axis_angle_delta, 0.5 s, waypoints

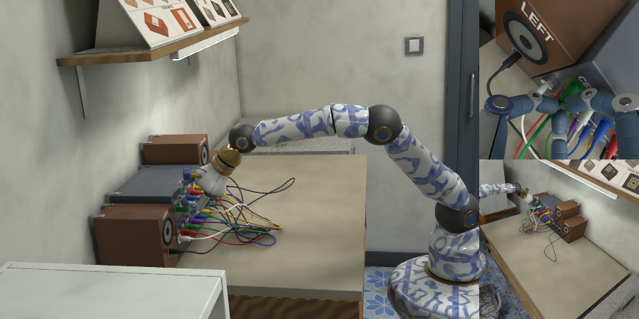R 716 221 136, 64 9 -76, 40 -89 23, 8, tips 0 -10 133, 14 8 132, -9 5 133. Base. Camera 84 1413 687, 35 -89 -30, -93 -34 -8

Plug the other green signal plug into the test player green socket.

position: 0.1 0.0 0.0; gripper: 0.0; thumb: 0.0 0.4 -0.3; index: -0.6 -0.4 -0.3; middle: 0.7 -0.4 -0.4
base: 0.0 0.0 0.0
